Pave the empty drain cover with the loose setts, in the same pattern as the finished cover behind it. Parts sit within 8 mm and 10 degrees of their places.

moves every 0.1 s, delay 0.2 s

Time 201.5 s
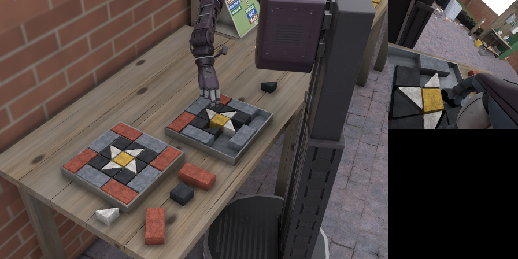C540 R515721554500600499521499402044t513511605i520568605m505568606r491534553l482533548e527657636

Rr500500502l500500501
Rl500500502
hold
hold
hold
R501500499
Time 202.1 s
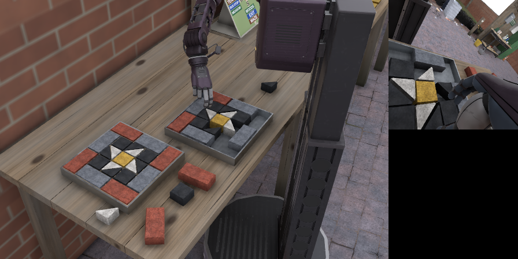C540 R512721554500600499521499402044t513511605i520568605m505568606r491534556l482533550e524656635

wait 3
B500502500
B499508499
R501500499 B498516498
B497526497
B496535496
B495543494
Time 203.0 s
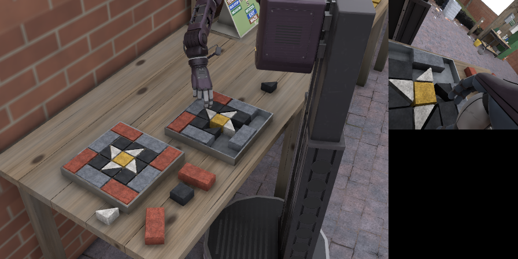C540 R512722552500600498521499402044t513511605i520568605m505568606r491534556l482533550e525656632

B494549493
B494555493
B493561493
B492566492
B492569491
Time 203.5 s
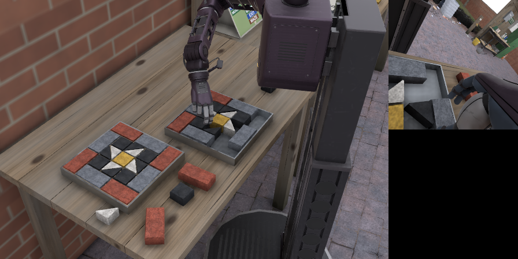C540 R511722530500600499519499402044t513511605i520568605m505568606r491534556l482533550e526656610

B492572491
B492572491
B492573491
B492572491
B492569491
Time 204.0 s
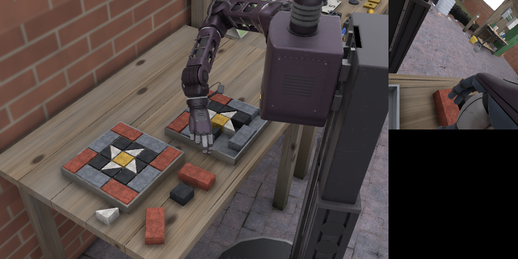C540 R510721495500600499516499401044t513511605i520568605m505568606r491534556l482533550e526656576

B492567492
B493563492
B494558493
B494550493
B495544495
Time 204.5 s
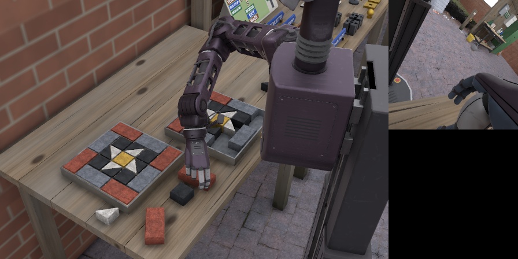C540 R506721458500600499513499401044t513511605i520568605m505568606r491534556l482533550e526656536

B496536496
B497528497
B497519497
B499511498
hold
